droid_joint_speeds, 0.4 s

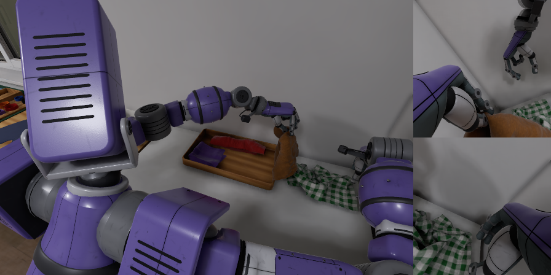R joints 79 78 -32 86 70 -64 15, 558 -521 952, 9 -1 -100, 98 -20 9, 40, tips 15 19 124, 24 74 125, 6 75 125, -10 40 66. L joints 122 -15 -80 37 115 -35 -37, 621 -305 1014, 16 -47 -87, -27 82 -49, 0, tips 11 -37 125, 25 -45 124, 4 -49 126, -10 -44 55. Torso joints 342. Base. Camera -52 -303 1468, 71 35 -61, 42 -91 -3

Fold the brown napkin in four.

[0.00, 0.00, 0.00, 0.00, 0.00, 0.00, 0.00, 0.58, 0.000, 0.000, 0.000, 0.000, 0.000, 0.000, 0.000, 0.000, 0.000, 0.000, 0.000, 0.000, 0.10, 0.05, 0.01, 0.09, -0.04, -0.04, 0.15, 1.00, 0.000, 0.000, 0.000, 0.000, 0.000, 0.000, 0.000, 0.000, 0.000, 0.000, 0.000, 0.000, 0.000, 0.000, 0.000, 0.000]
